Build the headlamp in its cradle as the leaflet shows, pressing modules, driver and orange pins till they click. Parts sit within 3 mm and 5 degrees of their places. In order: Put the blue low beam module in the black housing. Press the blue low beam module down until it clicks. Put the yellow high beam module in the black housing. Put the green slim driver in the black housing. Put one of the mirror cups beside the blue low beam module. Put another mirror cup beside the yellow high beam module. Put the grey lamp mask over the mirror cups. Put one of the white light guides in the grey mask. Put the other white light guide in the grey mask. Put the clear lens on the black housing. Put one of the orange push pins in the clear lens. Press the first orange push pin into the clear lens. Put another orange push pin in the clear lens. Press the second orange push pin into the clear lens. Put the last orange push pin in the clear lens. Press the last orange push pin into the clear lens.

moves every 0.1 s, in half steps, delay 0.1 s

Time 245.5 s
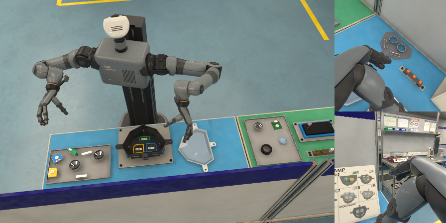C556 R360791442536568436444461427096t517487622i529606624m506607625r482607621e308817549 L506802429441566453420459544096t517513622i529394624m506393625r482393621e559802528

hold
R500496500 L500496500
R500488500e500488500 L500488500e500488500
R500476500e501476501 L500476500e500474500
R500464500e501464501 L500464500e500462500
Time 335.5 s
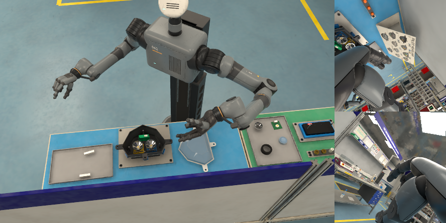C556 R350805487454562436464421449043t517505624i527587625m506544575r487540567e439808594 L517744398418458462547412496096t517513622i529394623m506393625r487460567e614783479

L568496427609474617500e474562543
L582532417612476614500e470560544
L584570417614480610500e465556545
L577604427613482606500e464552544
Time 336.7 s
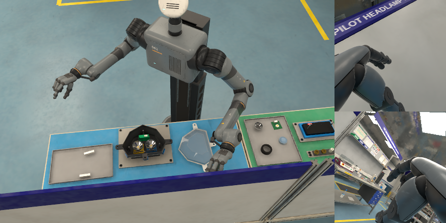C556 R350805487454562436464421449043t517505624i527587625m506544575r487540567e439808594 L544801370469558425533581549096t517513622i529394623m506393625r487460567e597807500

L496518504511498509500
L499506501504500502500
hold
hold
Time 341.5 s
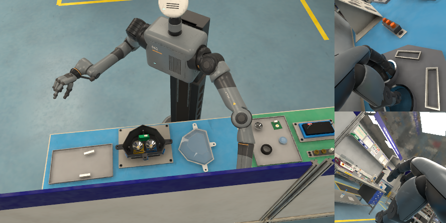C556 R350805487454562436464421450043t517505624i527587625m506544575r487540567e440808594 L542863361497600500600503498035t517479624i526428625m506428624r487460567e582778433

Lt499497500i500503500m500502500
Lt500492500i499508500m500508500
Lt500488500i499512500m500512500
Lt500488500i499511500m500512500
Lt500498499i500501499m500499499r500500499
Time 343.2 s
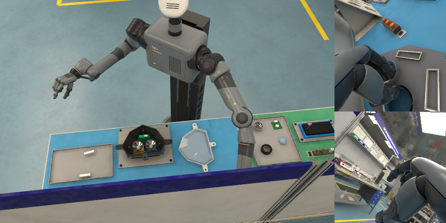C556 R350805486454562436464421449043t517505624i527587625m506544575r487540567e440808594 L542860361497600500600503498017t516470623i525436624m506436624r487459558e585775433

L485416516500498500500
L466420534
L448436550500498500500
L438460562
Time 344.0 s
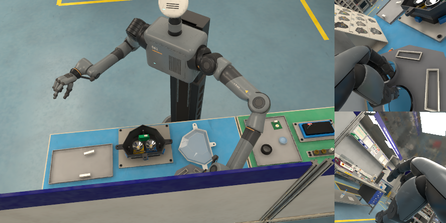C556 R350805487454562436464421449043t517505624i527587625m506544575r487540567e440808594 L522840381498600499600502502017t516470623i525436624m506436624r487458557e598756439

L428490569501498501500
L428492569500496500500
L427492572
L427490572500498500500
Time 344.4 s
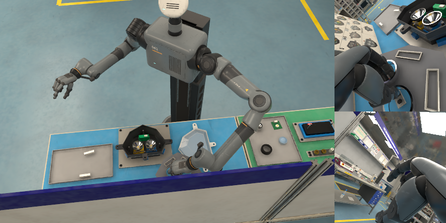C556 R350805487454562436464421449043t517505624i527587625m506544575r487540567e440808594 L506838396498600499600502503017t516470623i525436624m506436624r487458557e597754437

L429490570
L426490570501498501500
L426490570501496501500
L429490570
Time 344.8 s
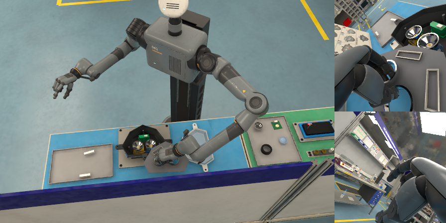C556 R350805487454562436464421449043t517505624i527587625m506544575r487540567e440808594 L490836412497600499600503505017t516470623i525436624m506436624r487458557e590753432

L433492566500498500500
L450494549e459498476
L467496533t505472489r500499499e475512488
L476496527e500562508
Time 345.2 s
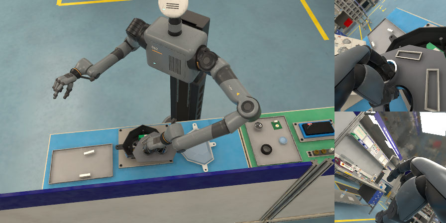C556 R350805487454562436464421450043t517505624i527587625m506544575r487540567e440808594 L477835424497600499600503506017t516470623i525436624m506436624r487458557e582754427

L482496522e513600526
L485496516e513606535
L484496515500498500500e500592533
L479496516e493576528
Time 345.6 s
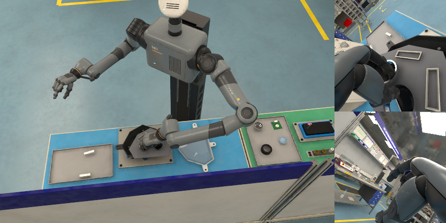C556 R350805487454562436464421449043t517505624i527587625m506544575r487540567e440808594 L473835429497600500600503506017t517470623i525436624m506437624r486457556e584775433

L466500531e474598540
L450506549500498500500e452626557
L457518542e453606559
L478528520e474564546
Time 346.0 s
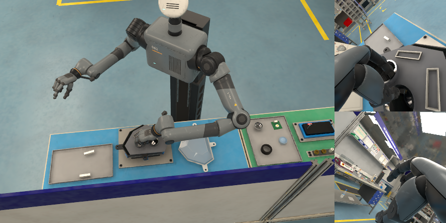C556 R350805486454562436464422449043t517505624i527587625m506544575r487540567e440808594 L465836436497600500600503508017t517470623i525436624m506437624r486457556e577797444

L494524505e490532528
hold
L500500500499498501500
hold
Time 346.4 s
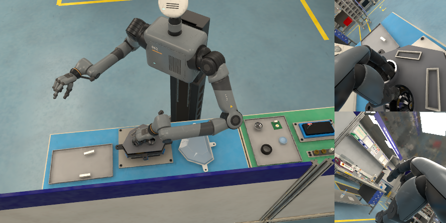C556 R350805486454562436464421449043t517505624i527587625m506544575r487540567e440808594 L463840437498600500600502508017t517470623i525436624m506437624r486457556e575801447

L500498503500500500500
hold
L499506501
L497518500504500502500e494516514
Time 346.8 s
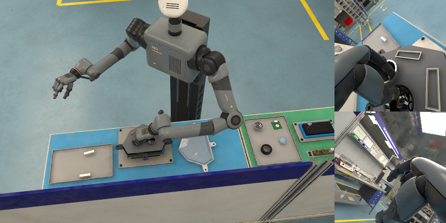C556 R350805487454562436464421450043t517505624i527587625m506544575r487540567e440808594 L463840438497600499600503509017t517470623i525436624m506437624r486457556e575801447

L497522500e493522522
L500522500e496520522
L500520500e496516520
L500520500e496516520
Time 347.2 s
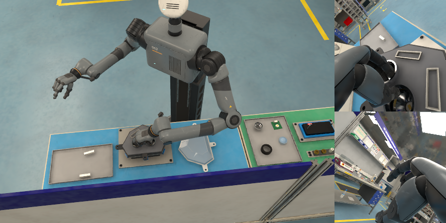C556 R350805487454562436464421449043t517505624i527587625m506544575r487540567e440808594 L463845438497600501600503509017t517470623i525436624m506437624r486457556e574806452

L500512500e497510514
hold
hold
L501502501t504474491i499514496m500511495
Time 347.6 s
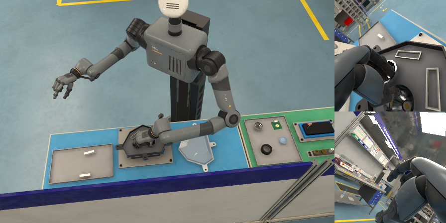C556 R350805487454562436464421449043t517505624i527587625m506544575r487540567e440808594 L463847438497600501600503509018t517470623i525436624m506437624r486457556e574807454

Lt502488497i500506498m500505498
Lt500501500i500499500m500500501
Lt500501500m500499500
L500502500t500501500i500499500m500498500
Lt500502500i500498500
Lt500503500i500496500m500496500
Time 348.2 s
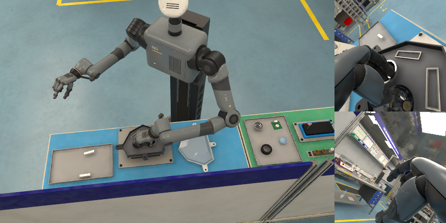C556 R350805487454562436464421450043t517505624i527587625m506544575r487540567e440808594 L463847438497600501600503509022t517473623i525434625m506434624r486457556e574807454

Lt500505500i500495500m500495500r500502504
Lt500503500m500496500r500503506
Lr500502508
hold
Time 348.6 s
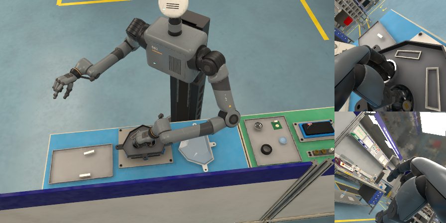C556 R350805487454562436464421450043t517505624i527587625m506544575r487540567e440808594 L463847438497600501600503509031t517477623i526429625m506430624r487460561e574807454

L500486500r500500504e494506505
L500468500r500500503e490512512
L500460500e490508507
L500460500e492500497
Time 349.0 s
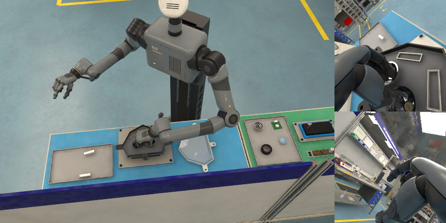C556 R350805487454562436464421449043t517505624i527587625m506544575r487540567e440808594 L463843438497600501600503509031t517477623i526429625m506430624r487460566e573809456

L500472500
L500488500
hold
hold
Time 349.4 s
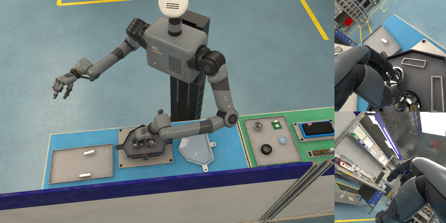C556 R350805487454562436464421449043t517505624i527587625m506544575r487540567e440808594 L463838438497600501600503509031t517477623i526429625m506430624r487460567e572808455

R506508483500504494500t500499500i500501500 L516494488497494503500e512506519
R514518462502510487500 L535486473494488508500e531512540
R524528440504514480500 L554480459491482514500e551508553
R532536422504516475500 L569474445489478518500e556508570
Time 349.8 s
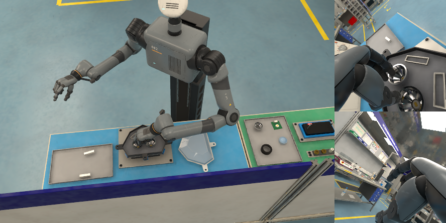C556 R352808482455565439457424451044t517505624i527587625m506544575r487540567e445816582 L467836434493600498599508515031t517477623i526429625m506430624r487460567e579810462

R534540412504518472500e539544383 L578472440486474521500e559502576
R534542412504520472500e524528399 L578472440485474519500
R532540414504520472500e512516413 L576470441485474519500
R531542412504520472500e501508421 L575470440485474519500
